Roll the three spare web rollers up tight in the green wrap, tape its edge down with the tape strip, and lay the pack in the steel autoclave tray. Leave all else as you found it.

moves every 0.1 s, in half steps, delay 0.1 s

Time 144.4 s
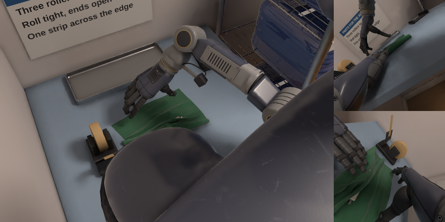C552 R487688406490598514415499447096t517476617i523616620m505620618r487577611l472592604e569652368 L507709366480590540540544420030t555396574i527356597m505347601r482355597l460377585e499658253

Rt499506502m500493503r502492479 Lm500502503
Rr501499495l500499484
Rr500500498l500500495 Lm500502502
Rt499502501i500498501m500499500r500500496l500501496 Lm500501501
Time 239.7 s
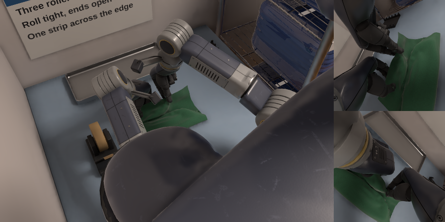C552 R498684408520593469451537579000t510543625i517551626m506546563r490543556l478542551e565651366 L479694405499600495464495407013t515468624i524440626m506439626r490460566l479461560e497660316

Lt500495500i500507500m500505500
Lt500495500i500507499m500506500
Lt500495500i500507498m500506500
Lt500495500m500506500
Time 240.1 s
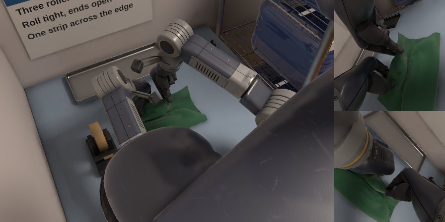C552 R498684408520593469451537579000t510543625i517551626m506546563r490543556l478542551e565651366 L479694405499600495464495407001t515462625i524448626m506445626r490460566l479461560e497660316

Lt500494500m500506500
L502496498502500500500t500493499i499503499
L499488492510498498500t500494499i499501500m500503498
L497478484517496495500t501487495i498505498m500507495r500500499l500500499
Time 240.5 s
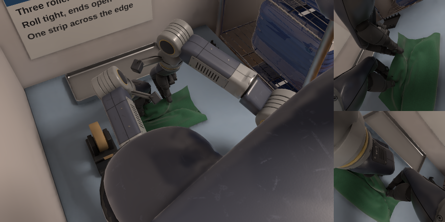C552 R498684408520593469451537579000t510543625i517551626m506546563r490543556l478542551e565651366 L479693405499600496464496407000t515461626i525451625m506450627r490460566l479461560e497660316

L497472480519494493500t502479492i497509497m499511494r500500497l501500497
L494472479515494493500t503474489i496512495m498514492
L494472477511494496500r500500497l501499497
L496474478510494496500r500500497l501500497
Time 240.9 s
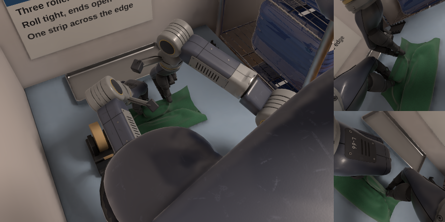C552 R498684408520593469451537579000t510543625i517551626m506546563r490543556l478542551e565651366 L478688402503600508468509406000t515460625i525451625m507450626r490460563l479461557e498663309

L498484486506496497500l500500498
L497494494502498500500r500500497l500500498
Lr500500497l500500498
Ll500499498
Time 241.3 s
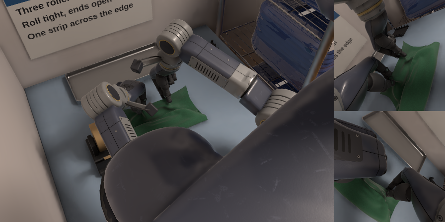C552 R497683408520593469450537579000t510543625i517551626m506546563r490543556l478542551e564651366 L478684400504599514471514405000t516459625i526451626m509450626r490460560l479460554e499664305

L500500498r500499498l500499498
hold
Ll500499499
Lr499499499l500499499
hold
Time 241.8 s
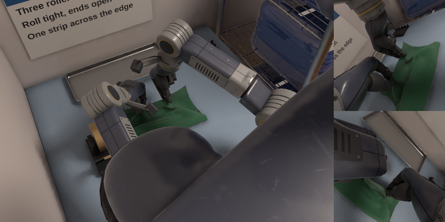C552 R497683408520593469450537579000t510543625i517551626m506546563r490543556l478542551e564651366 L478685400504599514471514405000t516459625i526451625m509450626r490459557l478459551e499664305

Lr500499499
Lr500498499
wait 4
R511498492511498506500 L502496489504500499500
R517496483523494514500 L507492481510498496500
R523496478527492518500 L510492476511498496500
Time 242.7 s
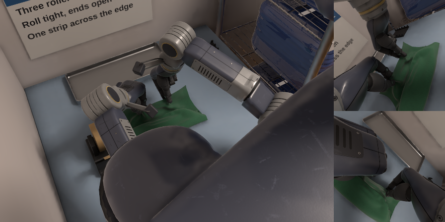C552 R498683407517595474448531580000t510543625i517551626m506546563r490543556l478542551e566653364 L478684399505599516472516406000t516459625i526450626m508450626r490457556l478458551e499664304

R523496478527492518500 L510492476511498496500
R521500478525492518500 L508498478512498498500
R521504478525494518500 L508502478512498498500
R521506478527494518500 L508504476513498496500
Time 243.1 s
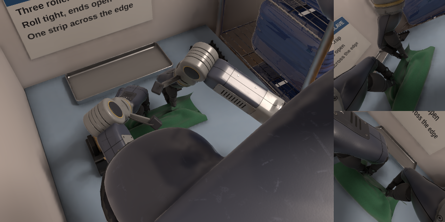C552 R502683402502600497440504580000t510543625i517551626m506546563r490543556l478542551e581662351 L481683394507596526474527407000t516459625i526450626m508450626r490457556l478458551e502666293

R520508476525494518500 L508508476513498496500
R520512476523494518500 L508512476512496498500
R519516479523496518500 L508514476512496498500
R519518479523496516500 L508514476511498496500
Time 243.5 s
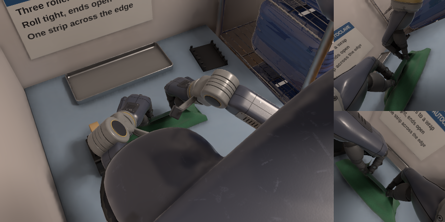C552 R504685398489599512437484576000t510543625i517551626m506546563r490543556l478542551e591666341 L484685390509594534476535409000t516459625i526450626m508450626r490457556l478458551e504666285

R519516481521496515500 L505516479510498496500
R512510488514498510500 L500512486506498499500
R508504497
hold
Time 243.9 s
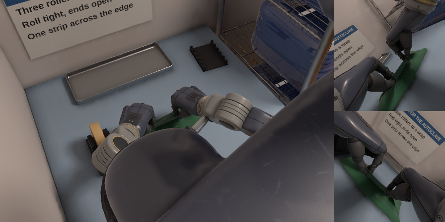C552 R506687395480595524438469572000t510543625i517551626m506546563r490543556l478542551e601666330 L485687387510591540478541411000t516459625i526450626m508450626r490457556l478458551e505666277

R505502503500500500500
hold
hold
R509502494505496503500 L501500492496492501500
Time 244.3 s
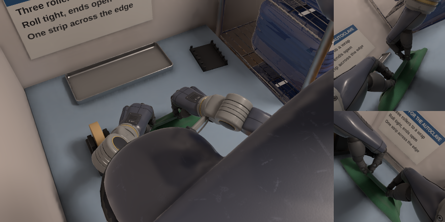C552 R506688395479595523437469571000t510543625i517551626m506546563r490543556l478542551e601666330 L485688387510591540478541411000t516459625i526450626m508450626r490457556l478458551e505666277

R510502490507492507500 L502500487492486501500
R512504488510490509500 L504500485490484502500
R512504486510490509500 L503502483488482502500
R512504486510490509500 L504502485488482502500
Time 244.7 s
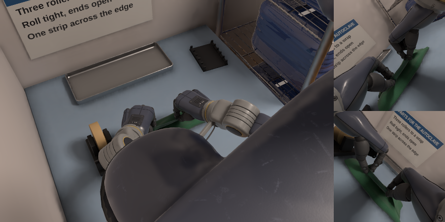C552 R507688392472592527434461565000t510543625i517551626m506546563r490543556l478542551e606665324 L486688384505594534489534407000t517459625i526450626m508450626r490457556l478458551e505665273

R512504488509490507500 L502500487490484502500
L500500490494490503500
hold
R504500501500500502500
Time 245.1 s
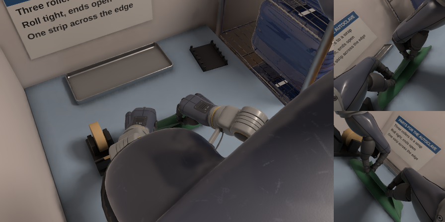C552 R508688391468590529433456560000t510543625i517551626m506546563r490543556l478542551e608664321 L486688382502595530495530405000t517459625i526450626m508450626r490457556l478458551e505665271

hold
L498500498
L498502498
R506504499500502498500 L500506498498500500500
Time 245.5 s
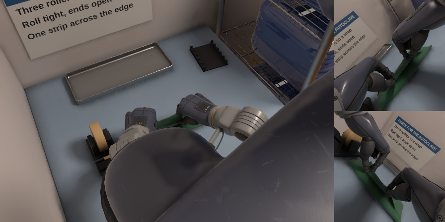C552 R507688391467590529433456560000t510543625i517551626m506546563r490543556l478542551e609664320 L486688382501595530495530405000t517459625i526450626m508451626r490457556l478458551e505664271

R506508497497502496500 L499510496
R503510495497500494500 L499512496496500501500
R503508495 L501512496
R504506497500500498500
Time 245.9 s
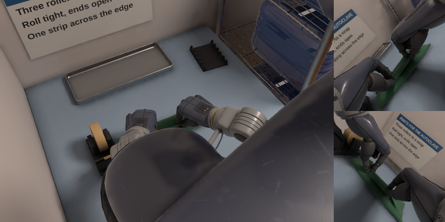C552 R508690390469591528432459561000t510543625i517551626m506546563r490543556l478542551e608664321 L487691382501596528496528404000t517458625i526450626m508451626r490457556l478458551e505664270

hold
L500502498
hold
hold
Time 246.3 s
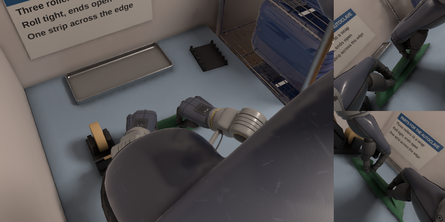C552 R508691390470591528432459561000t510543625i517551626m506546563r490543556l478542551e608664321 L487691382501596528496528404000t517458625i526450626m508451626r490457556l478458551e505664270

hold
R502502500 L500504498
hold
hold
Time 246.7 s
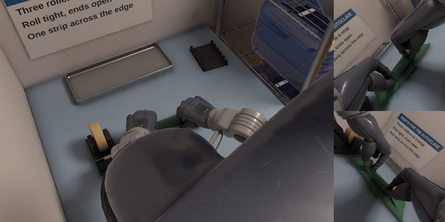C552 R508691390470591528432459561000t510543625i517551626m506546563r490543556l478542551e608664321 L487691382501596528496528404000t517458625i526450626m508451626r490457556l478458551e505664270

hold
R502502500
R502504500
hold
